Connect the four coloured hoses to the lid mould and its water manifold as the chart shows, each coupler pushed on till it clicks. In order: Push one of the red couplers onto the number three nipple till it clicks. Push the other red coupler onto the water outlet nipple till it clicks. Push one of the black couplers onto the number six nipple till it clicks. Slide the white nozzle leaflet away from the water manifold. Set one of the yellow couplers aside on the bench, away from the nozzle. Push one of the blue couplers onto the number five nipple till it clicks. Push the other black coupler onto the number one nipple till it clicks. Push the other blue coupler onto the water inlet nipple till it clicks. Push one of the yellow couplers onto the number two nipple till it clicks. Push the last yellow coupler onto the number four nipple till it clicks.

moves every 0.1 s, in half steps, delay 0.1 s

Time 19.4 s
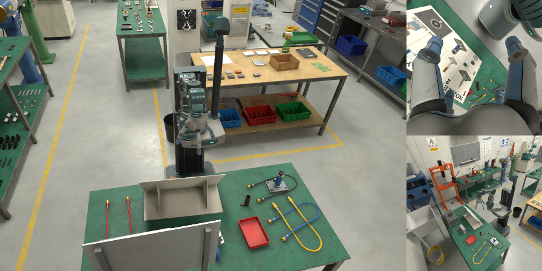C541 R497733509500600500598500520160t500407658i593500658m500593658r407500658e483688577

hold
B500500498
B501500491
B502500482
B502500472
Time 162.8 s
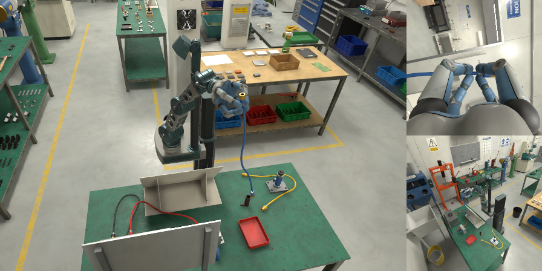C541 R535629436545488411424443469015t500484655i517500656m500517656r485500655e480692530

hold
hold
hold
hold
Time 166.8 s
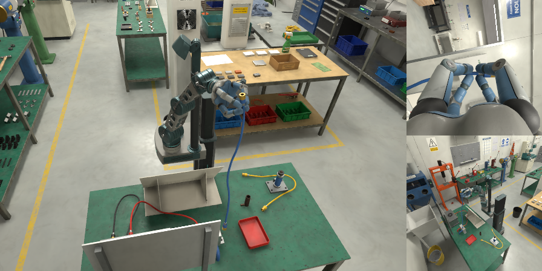C541 R535629436545488411424443469015t500484655i517500656m500517656r485500655e480692530

hold
hold
hold
hold
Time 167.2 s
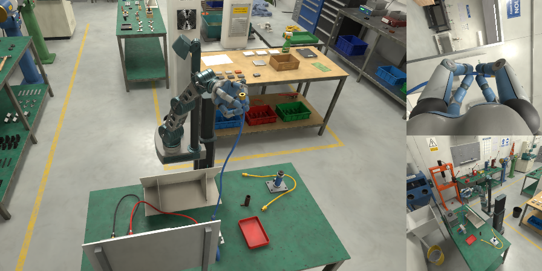C541 R535629436545488411424443469015t500484655i517500656m500517656r485500655e480692530

hold
hold
hold
hold
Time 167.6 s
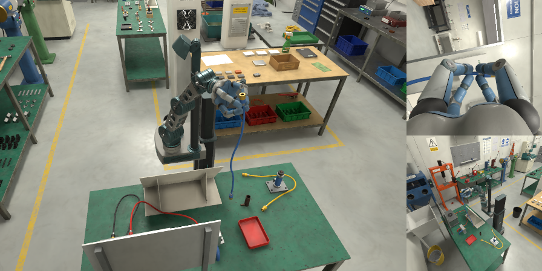C541 R535629436545488411424443469015t500484655i517500656m500517656r485500655e480692530

hold
hold
hold
hold
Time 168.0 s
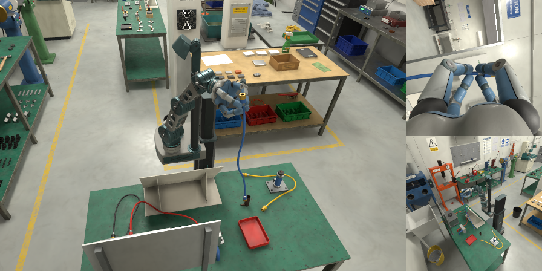C541 R535629436545488411424443469015t500484655i517500656m500517656r485500655e480692530

hold
hold
hold
hold
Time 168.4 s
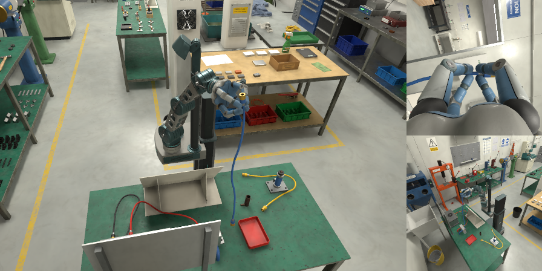C541 R535629436545488411424443469015t500484655i517500656m500517656r485500655e480692530

hold
hold
hold
hold
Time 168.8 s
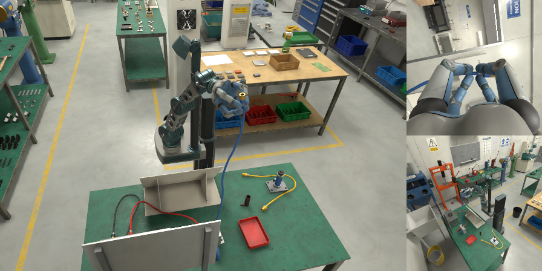C541 R535629436545488411424443469014t500484655i517500656m500517656r485500655e480692530

hold
hold
hold
hold
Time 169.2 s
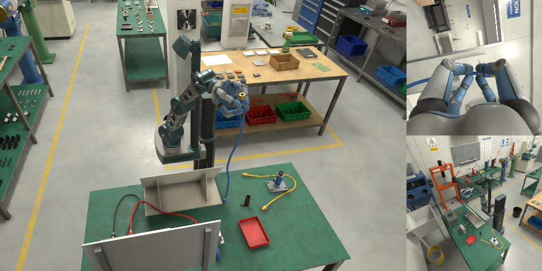C541 R535629436545488411424443469014t500484655i517500656m500517656r485500655e480692530

hold
hold
hold
hold
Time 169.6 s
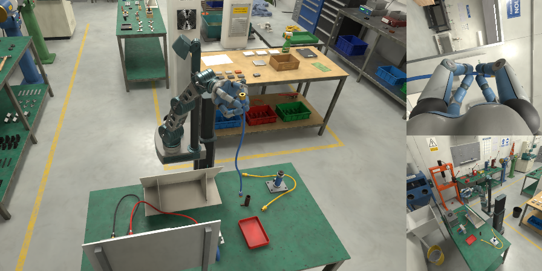C541 R535629436545488411424443469015t500484655i517500656m500517656r485500655e480692530

hold
hold
hold
hold
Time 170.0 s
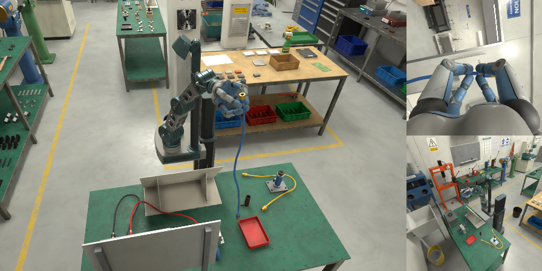C541 R535629436545488411424443469014t500484655i517500656m500517656r485500655e480692530

hold
hold
hold
hold
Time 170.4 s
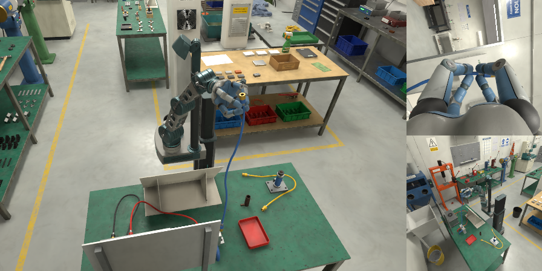C541 R535629436545488411424443469014t500484655i517500656m500517656r485500655e480692530

hold
hold
hold
hold
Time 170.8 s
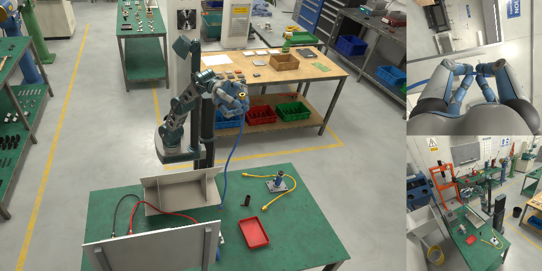C541 R535629436545488411424443469014t500484655i517500656m500517656r485500655e480692530

hold
hold
hold
hold
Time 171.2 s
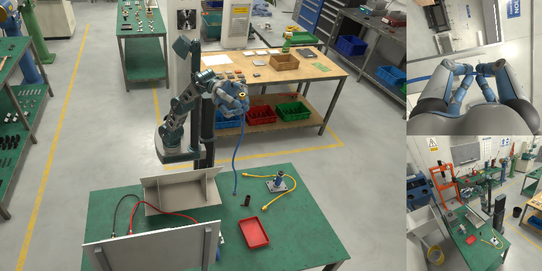C541 R535629436545488411424443469014t500484655i517500656m500517656r485500655e480692530

hold
hold
hold
hold
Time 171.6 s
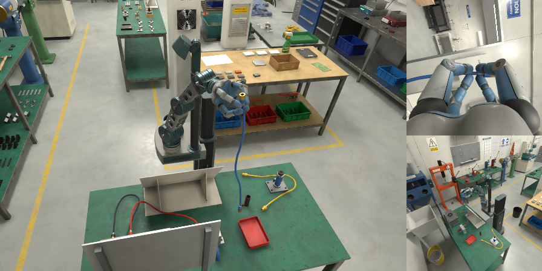C541 R535629436545488411424443469014t500484655i517500656m500517656r485500655e480692530

hold
hold
hold
hold
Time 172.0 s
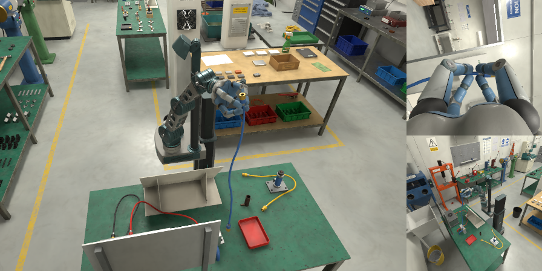C541 R535629436545488411424443469014t500484655i517500656m500517656r485500655e480692530

hold
hold
hold
hold
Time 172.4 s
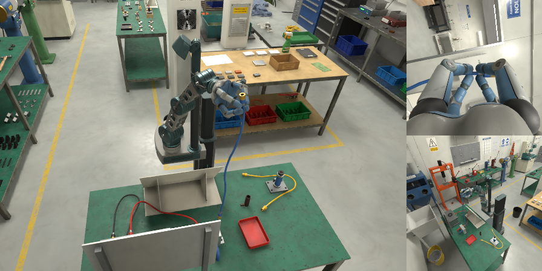C541 R535629436545488411424443469014t500484655i517500656m500517656r485500655e480692530

hold
hold
hold
hold
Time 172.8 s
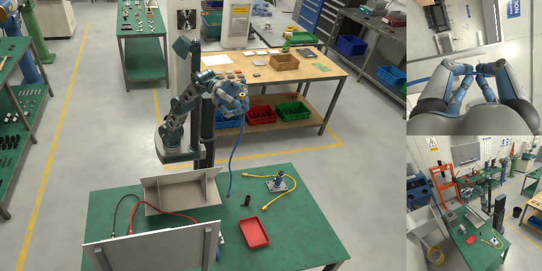C541 R535629436545488411424443469014t500484655i517500656m500517656r485500655e480692530

hold
hold
hold
hold
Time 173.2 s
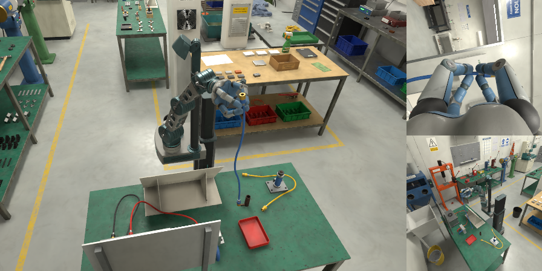C541 R535629436545488411424443469014t500484655i517500656m500517656r485500655e480692530

hold
hold
hold
hold
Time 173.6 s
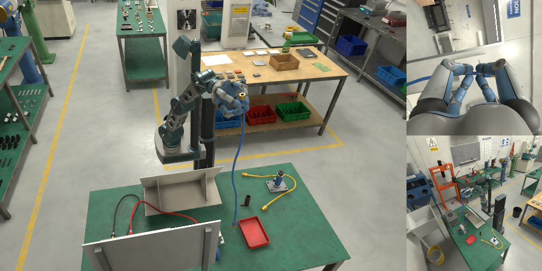C541 R535629436545488411424443469014t500484655i517500656m500517656r485500655e480692530

hold
hold
hold
hold
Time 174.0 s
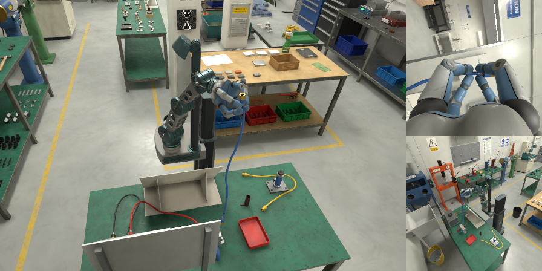C541 R535629436545488411424443469014t500484655i517500656m500517656r485500655e480692530

hold
hold
hold
hold
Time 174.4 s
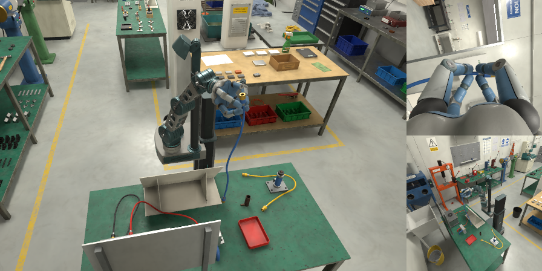C541 R535629436545488411424443469014t500484655i517500656m500517656r485500655e480692530

hold
hold
hold
hold
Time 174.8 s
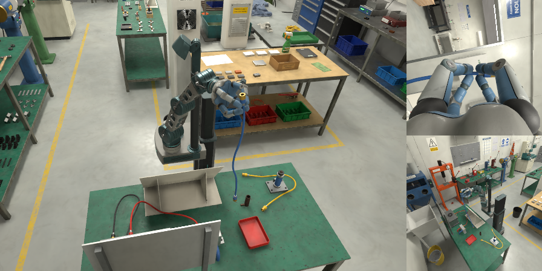C541 R535629436545488411424443469014t500484655i517500656m500517656r485500655e480692530

hold
hold
hold
hold
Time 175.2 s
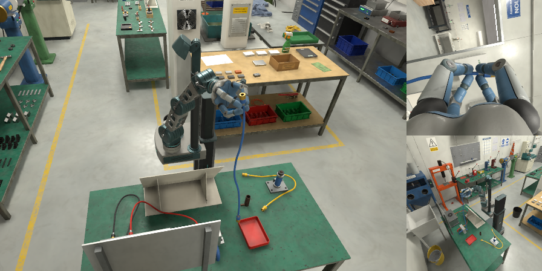C541 R535629436545488411424443469014t500484655i517500656m500517656r485500655e480692530

hold
hold
hold
hold
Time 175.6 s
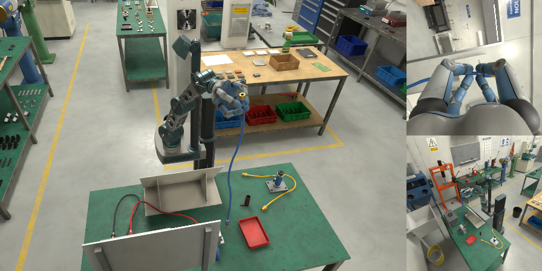C541 R535629436545488411424443469014t500484655i517500656m500517656r485500655e480692530

hold
hold
hold
hold
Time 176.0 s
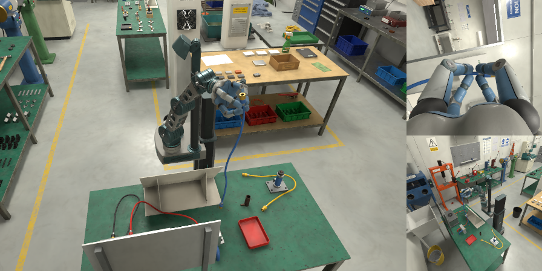C541 R535629436545488411424443469014t500484655i517500656m500517656r485500655e480692530

hold
hold
hold
hold
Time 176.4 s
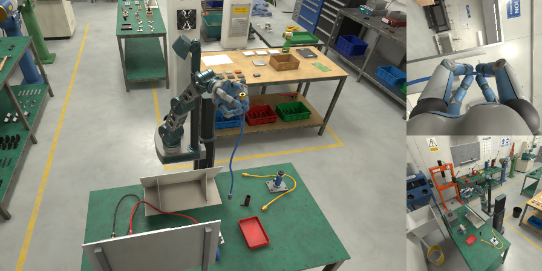C541 R535629436545488411424443469014t500484655i517500656m500517656r485500655e480692530

hold
hold
hold
hold
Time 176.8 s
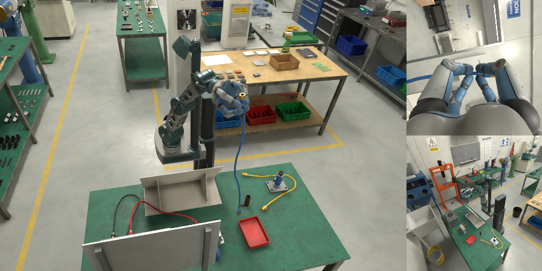C541 R535629436545488411424443469014t500484655i517500656m500517656r484500655e480692530

hold
hold
hold
hold
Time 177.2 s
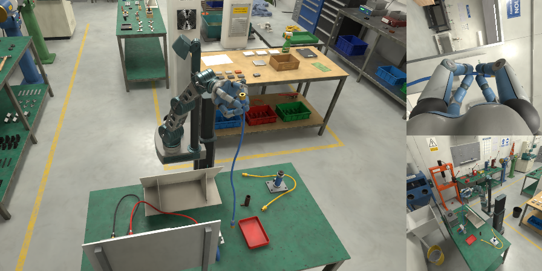C541 R535629436545488411424443469014t500484655i517500656m500517656r484500655e480692530

hold
hold
hold
hold
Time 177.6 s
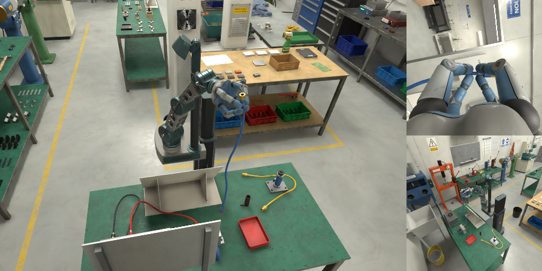C541 R535629436545488411424443469014t500484655i517500656m500517656r484500655e480692530

hold
hold
hold
hold
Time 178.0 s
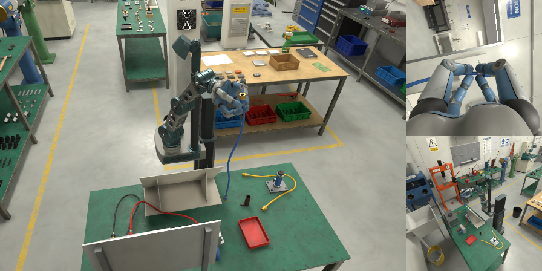C541 R535629436545488411424443469014t500484655i517500656m500517656r484500655e480692530

hold
hold
hold
hold
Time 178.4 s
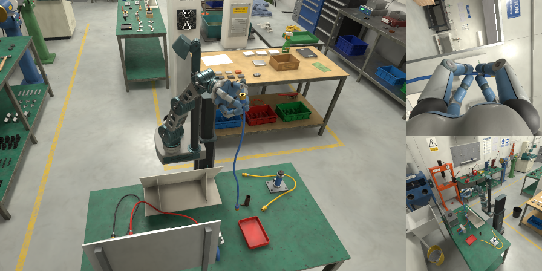C541 R535629436545488411424443469014t500484655i517500656m500517656r484500655e480692530

hold
hold
hold
hold
